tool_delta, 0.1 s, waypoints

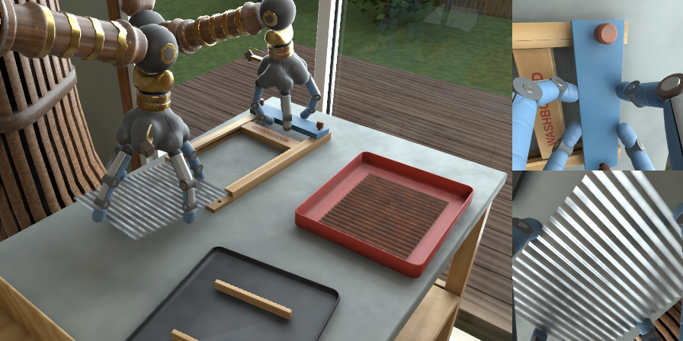R -197 574 813, -9 99 -12, -76 1 65, 177, tips 0 -99 179, 122 0 174, 0 97 179, -123 0 174. L 80 592 1189, 11 98 14, -4 -13 99, 64, tips 0 44 178, 42 -2 177, 3 -40 176, -45 5 177. Base. Camera 638, 0 54 84, 100 0 0

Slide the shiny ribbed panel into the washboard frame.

R477538511499501502486t500530502i493500503m501455500r504500503 L501500506503501499486t500492498i491509497m493508497r510494497 B500500500
